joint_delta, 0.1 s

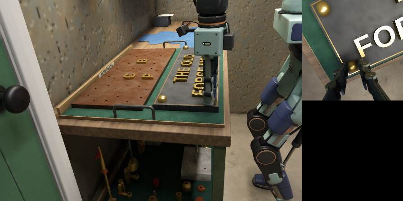R joints -44 50 21 83 -21 51 -98, 340 484 902, 1 -1 -100, -18 -98 1, 26. Torso joints 397. Base. Camera 318 1087 1202, 26 -85 -46, -96 -25 -9

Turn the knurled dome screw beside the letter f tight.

R474494459498542495657490 B500500500
